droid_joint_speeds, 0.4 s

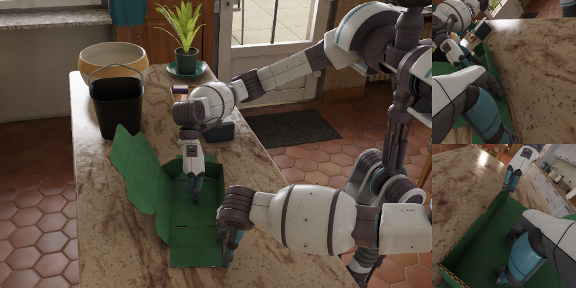R joints 54 34 -51 96 74 -71 -31, 647 -43 23, 0 0 -100, 25 97 0, 38, tips 21 18 153, 22 98 155, 9 54 93. L joints 82 55 -89 94 111 -59 -77, 637 228 37, 17 2 -98, 22 97 6, 59, tips 21 -3 153, 23 -112 155, 9 -54 93. Torso joints 568. Base. Camera 947 1042 938, -27 -79 -55, -95 30 3

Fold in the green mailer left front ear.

[0.00, 0.00, 0.00, 0.01, 0.00, 0.00, 0.01, 0.68, 0.000, 0.000, 0.000, 0.000, 0.002, 0.000, 0.000, 0.000, 0.000, 0.03, -0.30, 0.04, -0.38, 0.18, -0.30, 0.04, 0.50, 0.000, 0.000, 0.000, -0.003, -0.001, -0.002, 0.000, 0.000, 0.000, 0.000, 0.000, 0.000, 0.000]
